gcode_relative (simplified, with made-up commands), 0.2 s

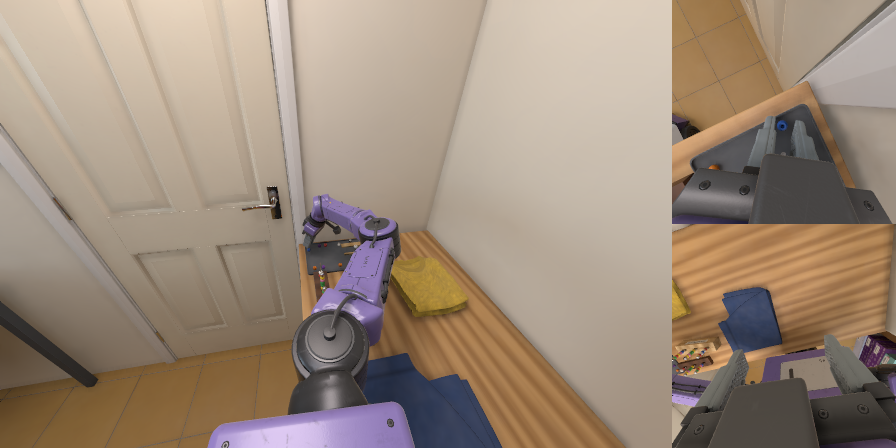R 355 47 496, 0 0 -100, 0 -100 0, 94. L 22 850 53, -31 19 -93, 53 85 0, 22. Base. Head 84 33. Camera 59 89 635, 9 83 -55, 99 -10 0

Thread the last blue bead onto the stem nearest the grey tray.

T2 G91 G1 X-0.9 Y0.9 Z-15.7
